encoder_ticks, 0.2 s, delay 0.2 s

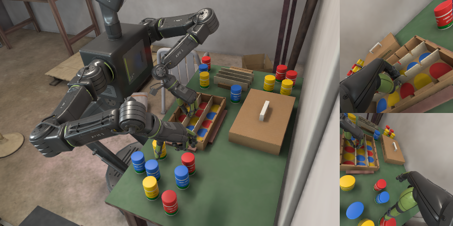R joints 93 77 -73 97 111 -77 -29, 451 -361 182, 0 0 -100, 65 76 0, 96, tips 15 -12 123, 24 105 124, 6 106 125, -10 40 67, -22 39 60. L joints 106 2 -111 126 55 -91 128, 356 -41 39, 12 2 -99, -99 2 -12, 0, tips 15 -38 124, 23 -53 125, 7 -52 125, -10 -43 56, -22 -42 51. Torso joints 310. Base. Camera 750 -857 821, -39 65 -65, 89 44 -10
3110,2926,1214,3147,3309,1172,1723,96,15,-12,123,24,105,124,6,106,125,-10,40,67,-22,39,60,3255,2069,783,3484,2673,1017,3503,0,15,-38,124,23,-53,125,7,-52,125,-10,-43,56,-22,-42,51,310,0,0,2048

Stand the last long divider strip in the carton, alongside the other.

3110,2927,1214,3148,3309,1171,1724,96,15,-12,123,23,106,124,6,106,125,-10,40,67,-21,39,60,3253,2068,781,3484,2672,1017,3504,15,15,-32,124,23,-61,125,7,-62,125,-10,-41,60,-21,-39,55,310,0,0,2048
